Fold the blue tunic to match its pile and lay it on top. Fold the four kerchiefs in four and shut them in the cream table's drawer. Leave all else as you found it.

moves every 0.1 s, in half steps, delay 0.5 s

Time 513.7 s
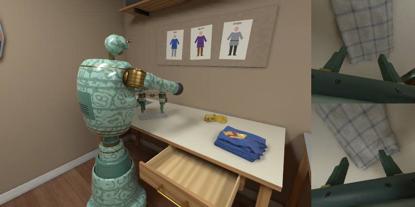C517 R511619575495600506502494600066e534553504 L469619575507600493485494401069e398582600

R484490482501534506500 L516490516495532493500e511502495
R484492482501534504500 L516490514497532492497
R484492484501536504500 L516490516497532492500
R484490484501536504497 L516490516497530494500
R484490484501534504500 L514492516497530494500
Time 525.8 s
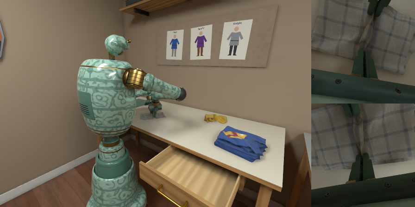C517 R494628565492597525596500529003e537559493 L488627586512593464404500471003e411586589

R500470500 L500470500
R500484500 L500484500
hold
hold
hold
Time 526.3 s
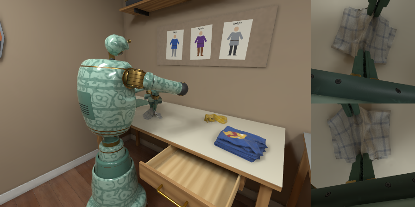C517 R494613565492597525596500529003e540551493 L487613586512591461404500471003e412581595

R498500498
hold
R500500498500500500531
R500500500
hold
hold
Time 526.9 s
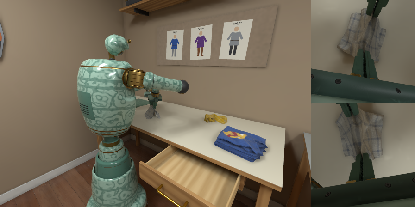C517 R494609565492597525596500528003e541548494 L487609586512591460404500471003e412578597

hold
hold
R497504506498500500506 L500496498494500499500
R494510513498498500513 L500494498488500496500
R493518523496498497500 L500494500487500494500
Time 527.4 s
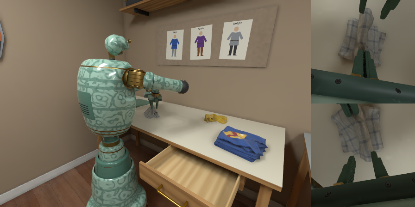C517 R494609565492597525596500528034e541548494 L487609586512591460404500471003e412578597

R490524527496500497500 L500494500488500496500
R490528529496500497500 L500496500490500497500
R492528529496500497503 Le501506494
R493522523 L498500500496500499500
R494516515498500500500
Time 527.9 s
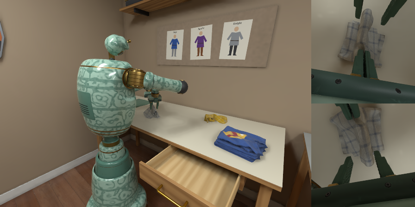C517 R493611567492597523596500529047e540549495 L487609586513588455404500471003e412579597

R497508508
hold
hold
R500498498502500500490
hold
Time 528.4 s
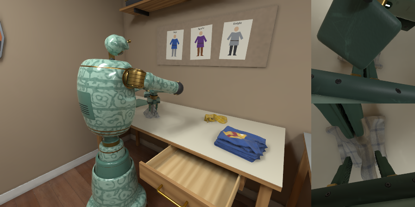C517 R491618575494598519596500529050e533553504 L487608586515585449404500471003e411580596

hold
hold
R498500500500500500490
hold
R500498500500500500490
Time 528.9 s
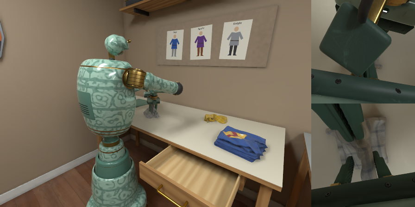C517 R491619575494598520596500529040e533553505 L487608586515585449404500471003e411579596

R500498500
hold
R498500500500500500490
hold
R500498498500500500494
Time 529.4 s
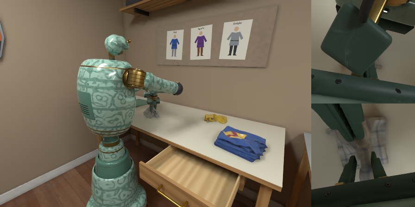C517 R491619575494598520596500529020e533553504 L487608586515585449404500471003e411579596

R500498498500500500494
L500498498
hold
hold
hold
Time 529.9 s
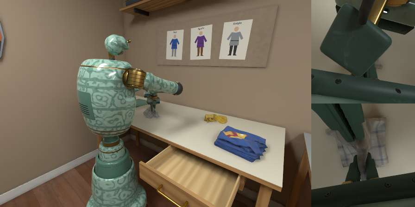C517 R491619575494598520596500529003e533553505 L487608586515585449404500471003e411579596

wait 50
L500500500500500500521
hold
hold
hold
hold
hold
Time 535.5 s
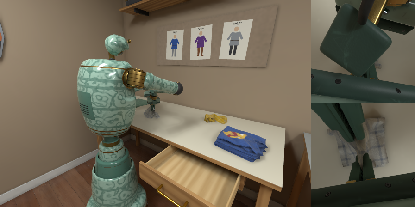C517 R491619575494598520596500529003e533553504 L488608586515585449404500471017e411579596

R500496498 L497488508
R500492498 L494476515498500498504
R501488496 L490466525
R501484492 L490458531496500499505
R503480492500502498500 L489456537496500499500
R503478490 L488462539496500497504
R504468488496500499500 L486476544494500497500
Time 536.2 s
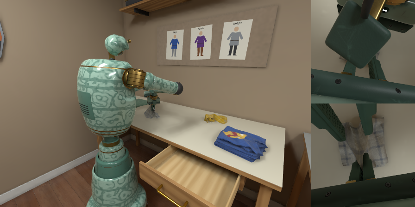C517 R491618575494598520596500529003e534553504 L487606588516584449404500471026e411578598

R504458484494500499500 L483488548490500497504
R504454482492500497500 L483496552490500497500
R504454484492500497500 L483498552490500497500
R502462486494500499500 L488498543492500497500
R501472490496500499500 L490500529494500499500
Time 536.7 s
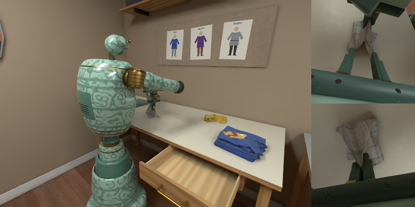C517 R492613573495598520596499528003e535550503 L484596597517582446404501471035e410572603

R501484494 L496498514
hold
hold
hold
L498500500
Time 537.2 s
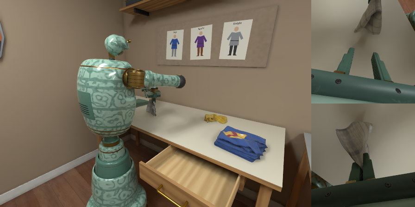C517 R493602569496599514596500528003e537541503 L480596610519577439404500471039e409567607

hold
L498500500
hold
L498500500
hold
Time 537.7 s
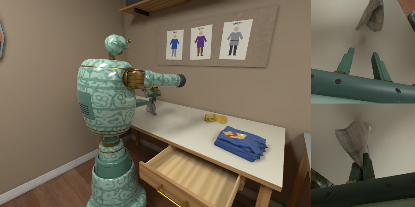C517 R493601568497599513596499528003e537539503 L480595611519576438404500471039e409566607

hold
hold
hold
hold
R508498483500506502500
R517498462499514506500
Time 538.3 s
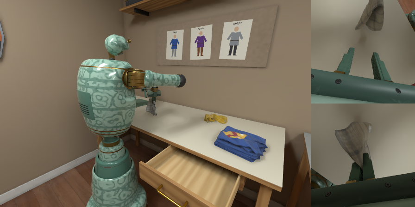C517 R493601568497599513596499528003e537539503 L480596611519576438404500471039e409566607

R524496441497522510500
R531496426496526512500
R535496420496530512500
R536498418496530512500
R534498418496530512500
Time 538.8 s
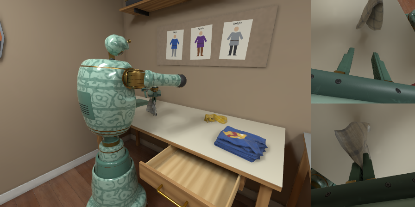C517 R495601565495599513597501524003e540539499 L480596612519576438404500471039e409566607

R532496418496530512500
R526498417498528514500
R518500416498528514500
R508502414500526516500
R502502415502524516500
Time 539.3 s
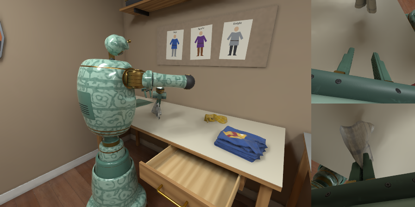C517 R503600546489598513599511500003e547538480 L480596611519576438404500471039e409566607

R498504415502522516500
R494504414504522517500
R494504412503522519500
R494504412503522519500
R492508414504524517500
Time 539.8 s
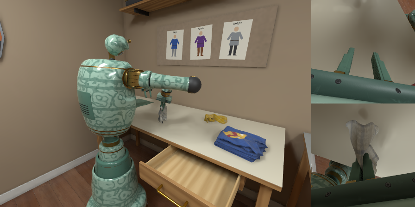C517 R509600523479596517593525474003e547538450 L480596611519576438404500471039e409566607

R492512416502522516500
R489518420502516516500
R483524423502512512500e428474439
R472532425503508508500e432478450
R468536429503506508500e443478464
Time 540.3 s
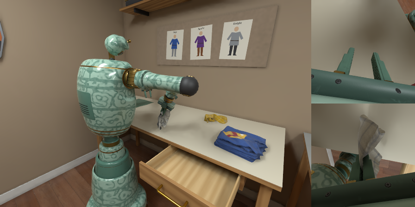C517 R507602496468591528578542454003e530532412 L480596611519576438404500471039e409566607

R468540429503504508500e448482470
R470542429503504508500e453486475
R471544431503504508500e462494483
R473548432503504508500e470500486
R481552437503502508500e481512491
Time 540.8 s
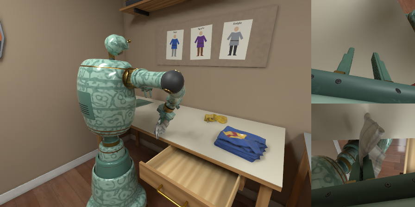C517 R501609475461586534567552447003e511524396 L480596611519576438404500471039e409566607

R490556444503500506500
R500550460503500505500
R504538472
R502522486e515508506
hold
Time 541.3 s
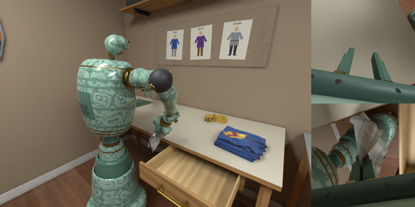C517 R494622457456581539561559447003e501524391 L480596611519576438404500471039e409566607

R500500500500500500500
R500498500
hold
hold
Re485510494
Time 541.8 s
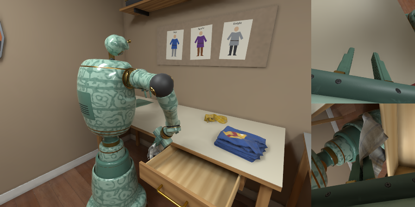C517 R494631451454579541559561448003e503528392 L480596611519576438404500471039e409566607

Re466520485
Re456530484
Re450532483
Re447538487
R503500496e459534492
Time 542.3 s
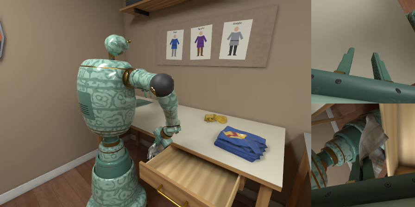C517 R494631451454579541559561448003e503527392 L480596611519576438404500471039e409566607

R512502490e482518497
R521504481e496506499
R530508472e504508503
R535510467
R537512465
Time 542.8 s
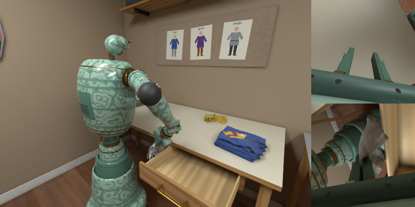C517 R495631450454579541559561448003e489537387 L480596611519576438404500471039e409566607

R537516467
R535522469
R532526470e513522506
R532526470e489550507
R530530472e458586508
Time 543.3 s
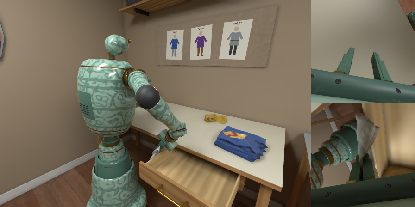C517 R502633444454579541559562448003e489538387 L480596611519576438404500471039e409566607

R528536474e456594514 Le503508496
R526540475e468590524
R525540477e482578528
R525538479e496566530
R526538475e506556531
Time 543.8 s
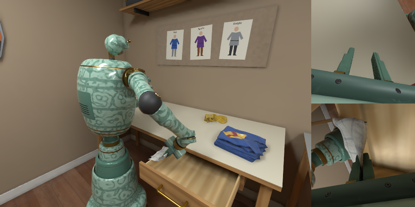C517 R511640435454579541559562448003e491544389 L480596611519576438404500471039e409566607

R528536476e514548532
R530532474e522542531
R528526474e522532527
R523520479498500500500e521524523
R514514488
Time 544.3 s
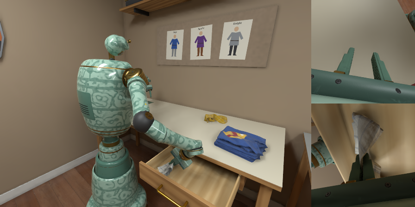C517 R519651429454578541559562448003e484567395 L480596611519576438404500471039e409567607

R505506495
hold
hold
R500498498500500500506
hold
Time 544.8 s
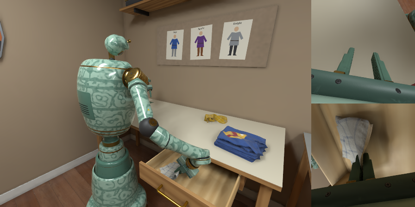C517 R526659423453578541559562448003e490578404 L480596611519576438404500471039e409566607

R500500500
hold
hold
hold
hold
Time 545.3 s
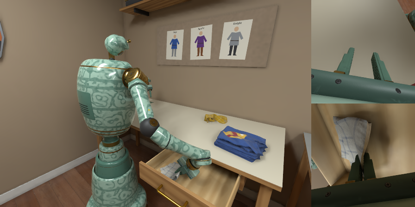C517 R526659422453579541559562448008e490578404 L480596611519576438404500471039e409566607

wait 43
R500498500500500500508
hold
hold
hold
hold
hold
R509498491
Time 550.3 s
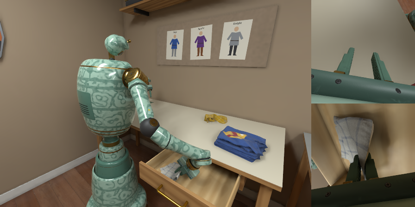C517 R526659422453579541559562448016e490578404 L480596611519576438404500471039e409566607

R521496481
R534492471500500498500
R541490463
R541484463498500498500
R535476469496500497505e527496510
R521464481493500493500
R507452491490498488505
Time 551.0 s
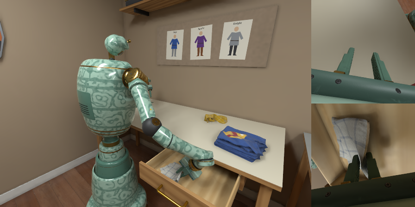C517 R530658418454579541559562448016e494577405 L480596611519576438404500471039e409566607

R496446499488498486500
R491446507488500486509
R482450516488500486500
R473454520488500486510
R466456524488502486500e444454466
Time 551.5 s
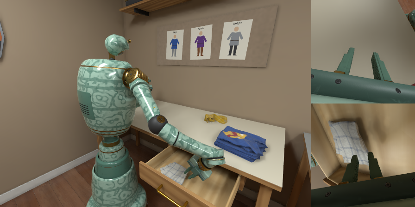C517 R538651412457582538562557446027e499575406 L480596611519576438404500471039e409566607

R466456526488502486510e454438465
R466456526490500486500e462428468
R468460524490500486505e471432476
R473468518491500489500e476438481
R480476513495500493500e490454488
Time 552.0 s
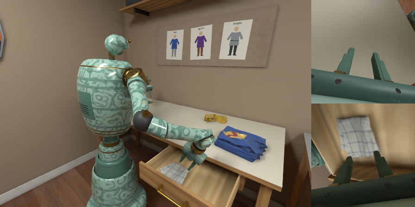C517 R534637415469591526569540440045e484566395 L480596611519576438404500471039e409566607

R489486509e499474496
R495496503500500500500
R500500500
hold
hold
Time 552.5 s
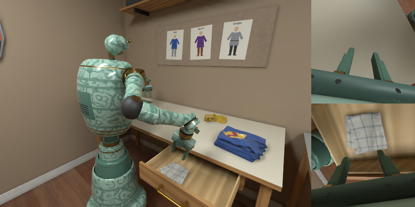C517 R526626421482597516573524436060e474546387 L480596611519576438404500471039e410566607

hold
R490504501496500499495
R477510503492498499485e498486498
R465516503490498501500e505474497
R457518504488498500490e506470497
R455520504486498500500e510470497
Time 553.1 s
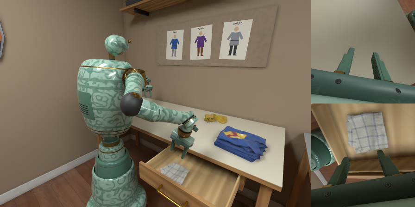C517 R525626421482597516573524436060e474545386 L480596611519576438404500471039e409567607

R455520504486498502495e519468497
R463516503488498502500e520478499
R473512502492498501500e514486500
R486506502
hold
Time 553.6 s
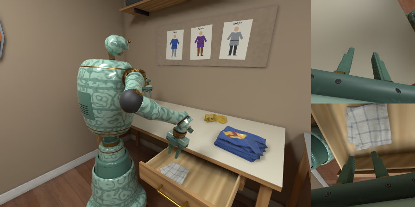C517 R518629422482598508574519435035e474541386 L480596611519576438404500471039e409567607

hold
hold
hold
R497508508502500498494e504502501
R494518517506502499483e510506501
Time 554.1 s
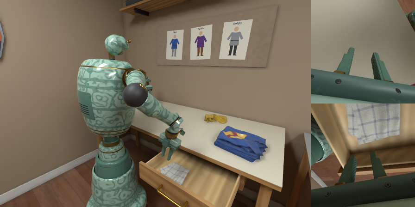C517 R510633423481598499575514435030e478535385 L480596611519576438404500471039e409566607

R490528529512502498500e512508502
R489534537515502496494e512512502
R489536535515502496500e528504504
R492536527511504495500e600460518
R496540518507502495500e678436553
R491546519504500499500e683464578
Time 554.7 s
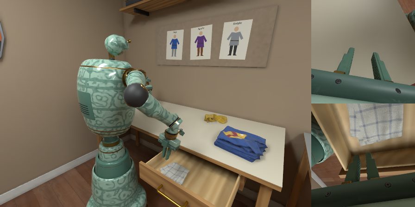C517 R509635425481598501574515435013e479536386 L480596611519576438404500471039e409566607

R485552520e638510580
R485550518e601532575
R490540513502500500500
R493532509
R497518506
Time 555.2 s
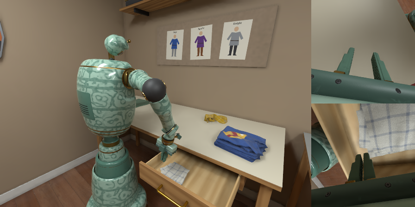C517 R507646433486598511574518435005e501530391 L480596611519577438404500471039e409566607

hold
hold
hold
hold
hold
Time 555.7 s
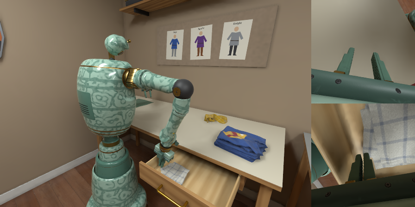C517 R504659437484598513574520435005e528537411 L480596611519576438404500471039e409566607

R502500500
hold
hold
R500508500502500500500
R498516502
R496512501
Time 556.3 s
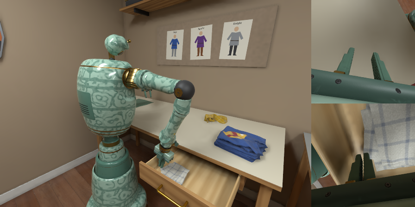C517 R504659437485598513573520435005e528537411 L480596611519576438404500471039e409566607

hold
R498500500
hold
R500500500
hold
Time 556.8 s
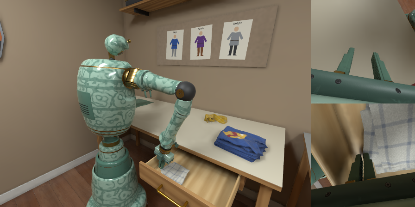C517 R504661437485598514573521435005e530539413 L480596611519576438404500471039e409566607

hold
hold
R500502500
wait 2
R500500500500500500497
hold
